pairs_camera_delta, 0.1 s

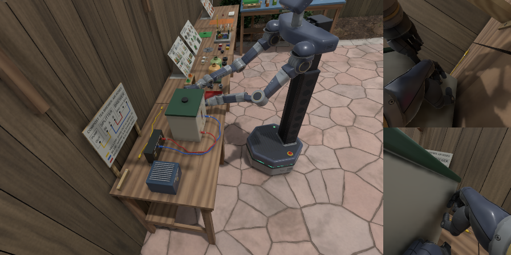R -53 -210 1489, -43 88 18, -82 -31 -48, 6, tips 17 32 106, 18 61 107, 6 44 74, -10 40 66, -21 39 60. L 9 -137 1576, -57 70 43, 81 57 16, 14, tips 17 -26 107, 17 -68 107, 7 -43 74, -7 -41 68, -25 -38 60. Base. Camera 1868, -14 -70 -71

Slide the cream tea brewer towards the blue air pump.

R: position x=+8 y=+33 z=-25 rotation rx=+2.9 ry=-1.8 rz=-3.2 grip=+6 thumb thumb_x=+0 thumb_y=+0 thumb_z=+0 index index_x=-2 index_y=+13 index_z=+7 middle middle_x=+0 middle_y=+0 middle_z=+0 ring ring_x=+0 ring_y=+0 ring_z=+0 little little_x=+0 little_y=+0 little_z=+0 | L: position x=-2 y=+35 z=-27 rotation rx=+4.5 ry=-2.9 rz=-2.1 grip=+1 thumb thumb_x=+0 thumb_y=+0 thumb_z=+0 index index_x=-1 index_y=+0 index_z=+0 middle middle_x=-1 middle_y=+0 middle_z=+0 ring ring_x=+4 ring_y=+1 ring_z=-4 little little_x=-6 little_y=+1 little_z=+1 | base forward=+0 left=+0 turn_left=+0.0
